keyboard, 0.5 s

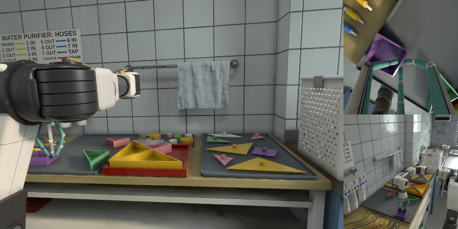R -525 287 875, 0 100 0, 100 0 3, 19, tips 0 -16 200, 14 8 199, -14 8 200. Base. Camera 324, -1 15 99, 100 4 0

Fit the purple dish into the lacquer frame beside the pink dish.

> a1 f1 x10 thumb 0 5 1 index -4 -4 0 middle 5 -3 0
